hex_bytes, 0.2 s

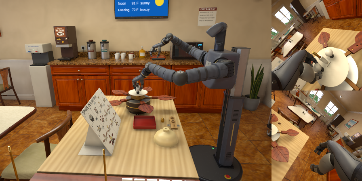R 182 263 1846, -17 99 2, -98 -17 7, 41, tips 15 19 125, 24 75 125, 6 75 125, -10 40 66, -22 39 60. L 12 476 1450, 0 100 2, 91 1 -40, 16, tips 15 -25 124, 15 -67 125, 7 -45 69, -10 -41 62, -22 -40 56. Base. Camera 1437, 0 32 95, 100 1 0

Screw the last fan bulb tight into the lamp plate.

800800800800800800922800800800800800800800800800800800800800800800800800800800800800FE87D48017FA80A80C7F0800800800800800800800800800800800800
